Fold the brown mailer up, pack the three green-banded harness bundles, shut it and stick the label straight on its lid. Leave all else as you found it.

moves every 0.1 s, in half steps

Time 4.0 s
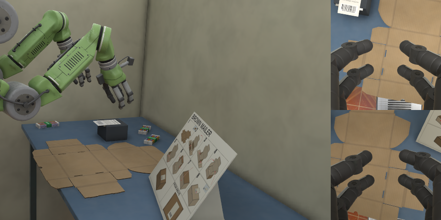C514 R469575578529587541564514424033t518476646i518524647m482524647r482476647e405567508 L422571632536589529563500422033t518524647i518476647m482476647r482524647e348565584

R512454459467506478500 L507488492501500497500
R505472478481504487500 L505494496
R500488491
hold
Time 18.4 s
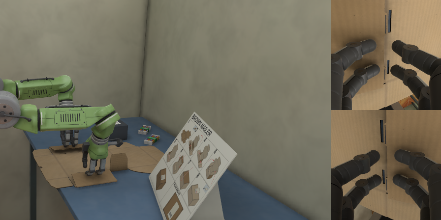C514 R445641575477588540545547424017t518485647i518519647m482516647r482486647e389577519 L411641634524588460544453423018t518514647i518480648m482485647r482515646e335580612

R499500498i500498500 L498500501
R503486492i500498500 L494486505i500502500
R507470483i500498500 L491470513i500502500
R516456468i500498500 L481458529i500502500
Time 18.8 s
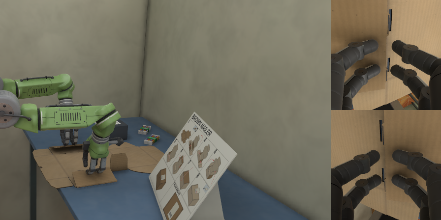C514 R446640575477588540545547424015t518485647i518516647m482515647r482486647e389576519 L411640635524588460544453423016t518514647i518482648m482485647r482515646e335579613

R523454451 L471454547i500502499
R534464433498500501500 L460464565501500502500
R542476425497500499500 L456476576
R534472437497500499500 L465472561501500502500
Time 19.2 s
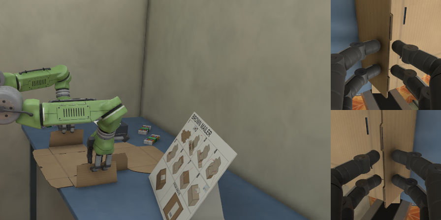C514 R453631562477589540545546423013t518485647i518515647m482515647r482486647e393572515 L403631648523589460544454423013t518514647i518485647m482485647r482515646e334575618

R522464458 L477464540503500501500
R509472478 L487470519503500501500
hold
R497498499
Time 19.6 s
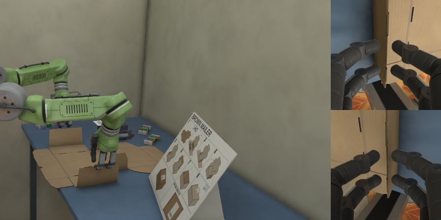C514 R456626556477589540545546423013t518485647i518515647m482515647r482486647e395569514 L400626653523589461545455423013t518514647i518485647m482485647r482515646e333572621

hold
hold
hold
R479488497492500502500 L487488482503500507500
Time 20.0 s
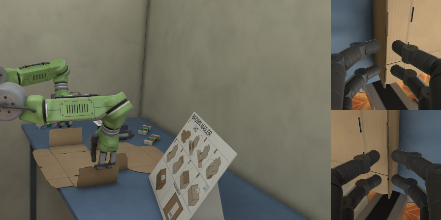C514 R457626556477589539545545423013t518485647i518515647m482515647r482486647e395569514 L400626653523589461545455423013t518514647i518485647m482485647r482515646e334572621

R454480497481500502500 L474480464506500517500
R427474495475498503500 L455476442509502524500
R404478490471498505500 L439478427511502528500
R397490483475498503500e427504495 L429490421511502523500
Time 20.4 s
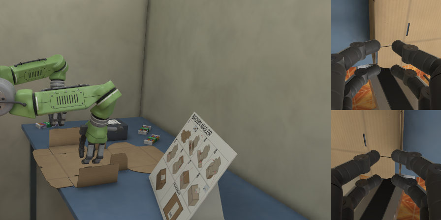C514 R444622555476594525545533417013t518485647i518515647m482515647r482486647e385566515 L392623643509594467550467420013t518514647i518485647m482485647r482515646e329569612

R397506478481498502500e422526486 L429506425509502518500
R416532478488498499500e429544481 L439534441508502507500e471502467
R442558481495498494500 L454558460509502500500
R476584487503498488500 L475582485508500489500
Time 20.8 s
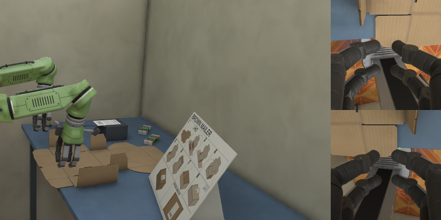C514 R427628550478596515546524415013t518485647i518515647m482515647r482486647e370574511 L380628631502596473551476418013t518514647i518485647m482485647r482515646e318571600

R501594493513500485500 L494592505507500481500
R515582499520500491500 L507582514499500479500
R515560504523502498500 L511562510490500478500
R505532511516500501500 L511534499
